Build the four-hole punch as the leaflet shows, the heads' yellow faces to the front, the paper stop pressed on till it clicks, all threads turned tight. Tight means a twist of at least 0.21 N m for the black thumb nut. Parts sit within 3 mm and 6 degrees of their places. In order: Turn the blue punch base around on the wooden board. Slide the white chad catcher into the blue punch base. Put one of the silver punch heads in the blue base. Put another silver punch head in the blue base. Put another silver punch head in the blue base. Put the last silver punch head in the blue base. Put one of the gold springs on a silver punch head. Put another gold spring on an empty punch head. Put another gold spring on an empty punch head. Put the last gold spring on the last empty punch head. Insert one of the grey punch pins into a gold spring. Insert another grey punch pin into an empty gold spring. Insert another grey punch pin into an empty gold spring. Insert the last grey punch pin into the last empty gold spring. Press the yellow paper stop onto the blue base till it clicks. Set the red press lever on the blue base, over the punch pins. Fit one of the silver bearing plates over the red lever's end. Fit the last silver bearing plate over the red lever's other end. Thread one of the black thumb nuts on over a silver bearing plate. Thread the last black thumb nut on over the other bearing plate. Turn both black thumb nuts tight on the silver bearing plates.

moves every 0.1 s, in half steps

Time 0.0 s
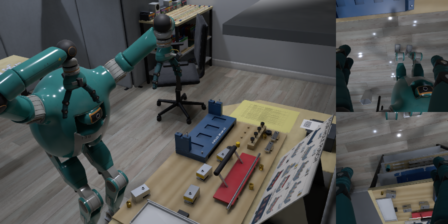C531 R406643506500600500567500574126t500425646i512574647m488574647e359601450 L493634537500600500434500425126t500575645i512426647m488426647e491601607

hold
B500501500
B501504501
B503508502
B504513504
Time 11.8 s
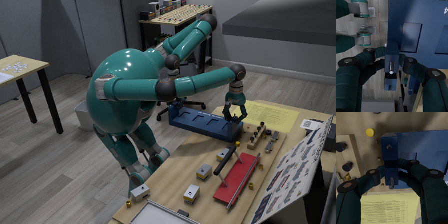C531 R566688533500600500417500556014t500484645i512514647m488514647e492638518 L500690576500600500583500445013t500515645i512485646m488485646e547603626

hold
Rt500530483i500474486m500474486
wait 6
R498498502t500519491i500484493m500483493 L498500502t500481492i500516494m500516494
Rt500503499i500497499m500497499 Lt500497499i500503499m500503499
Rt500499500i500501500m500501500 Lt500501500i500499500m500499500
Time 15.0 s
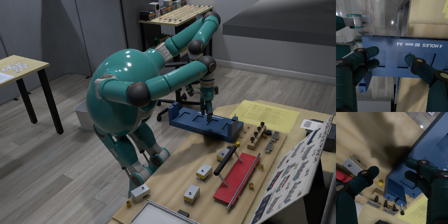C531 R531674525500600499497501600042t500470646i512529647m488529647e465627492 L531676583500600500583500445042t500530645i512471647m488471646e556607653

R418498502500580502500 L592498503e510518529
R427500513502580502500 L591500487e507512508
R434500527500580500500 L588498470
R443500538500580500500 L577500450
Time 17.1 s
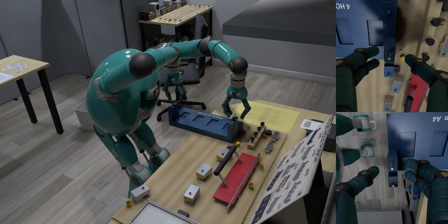C531 R499680577499600500583501445042t500470646i512529647m488529647e471605510 L567681532499600500583501445042t500530645i512471647m488471646e545625603

R502522498500502498500 L494520500
R502544496 L490538501500500498500
R502550498500502498500 L494544502
R502540498 L500532502
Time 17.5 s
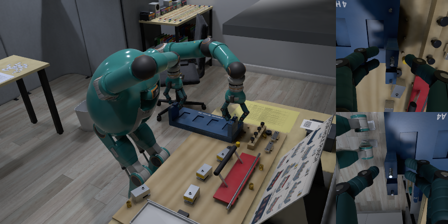C531 R499687577500600500583500444042t500470646i512529647m488529647e473608509 L566687532500600500583500445042t500530645i512471647m488471646e547627605

R500522500 L500520500
hold
hold
hold
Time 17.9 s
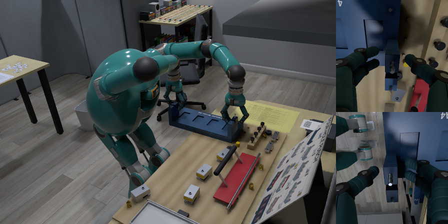C531 R499690577500600500583500444042t500470646i512529647m488529647e474610509 L566689532500600500583500445042t500530645i512471647m488471646e547628605

R500500500t500505500i500494500m500494500 Lt500495500i500505500m500505500
hold
Rt500505500m500494500 Lt500495500i500505500
Rt500505500i500494500m500494500 Lt500495500i500505500m500505500
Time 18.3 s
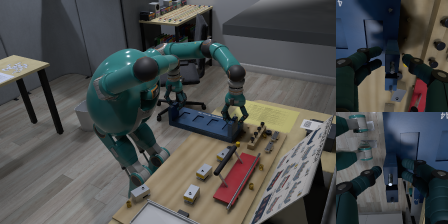C531 R499690577500600500583500444031t500475645i512523647m488523647e474610509 L566689532500600500583500445032t500525645i512476647m488476646e547628605

Rt500505500i500494500m500494500 Lt500495500i500505500m500505500
Rt500505500i500494500m500494500 Lt500495500i500505500
Rt500505500i500494500m500494500 Lt500495500i500505500m500505500
Rt500505500i500494500m500494500 Lt500495500i500505500m500505500
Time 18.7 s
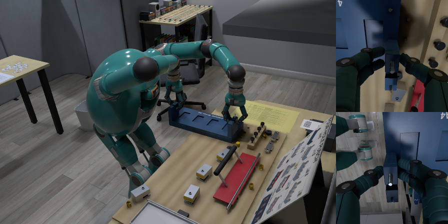C531 R499690577500600500583500444019t500480646i512517647m488517647e474610509 L566689532500600500583500445021t500519645i512481647m488481646e547628605

Rt500505500i500494500m500494500 Lt500495500i500505500
Rt500499500i500497500m500498500 Lt500499500i500505500m500505500
Rt500512495i500490496m500490496 Lt500499500i500501500m500501500
Rt500525488i500481491m500481491 Lt500487495i500509497m500509497
Rt500533481i500474486m500474486 Lt500475488i500518492m500518492
